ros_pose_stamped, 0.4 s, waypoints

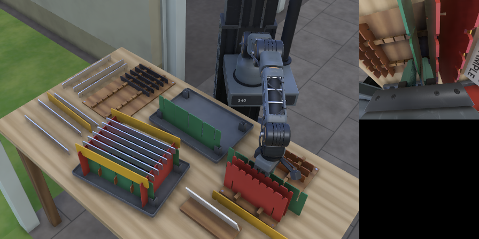R 667 -44 910, 0 0 -100, 75 -66 0, 18. Base. Camera 1446 -340 1952, -70 1 -71, 1 100 0
pose: {position: {x: 0.6671, y: -0.0439, z: 0.9105}, orientation: {x: 0.910, y: 0.414, z: -0.002, w: 0.001}}
gripper: {position: 0.0177}
base: {forward: 0.0000, left: 0.0000, turn_left: 0.000}

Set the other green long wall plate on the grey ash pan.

pose: {position: {x: 0.6670, y: -0.0440, z: 0.9111}, orientation: {x: 0.912, y: 0.410, z: -0.002, w: 0.001}}
gripper: {position: 0.0007}
base: {forward: 0.0006, left: 0.0000, turn_left: -0.001}
